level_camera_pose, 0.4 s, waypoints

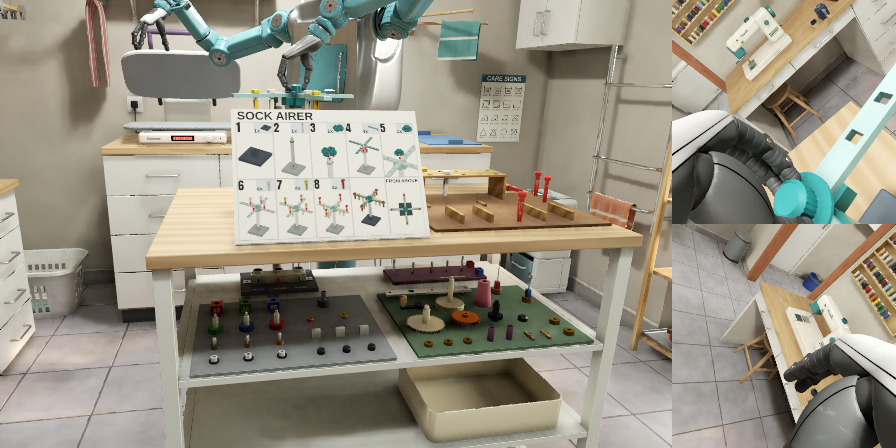R -658 -104 1928, 0 100 0, -59 0 -81, 96, tips 15 -12 123, 21 106 124, 4 106 125. L -112 16 1477, 1 100 0, 97 0 25, 26, tips 14 -26 124, 24 -67 125, 6 -66 125. Base. Camera 1208, 1 27 96, 100 -2 0
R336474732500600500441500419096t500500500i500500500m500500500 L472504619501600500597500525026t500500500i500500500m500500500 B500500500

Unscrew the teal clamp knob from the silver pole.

L472504619500600500556500583011t502488497i499505499m500507497
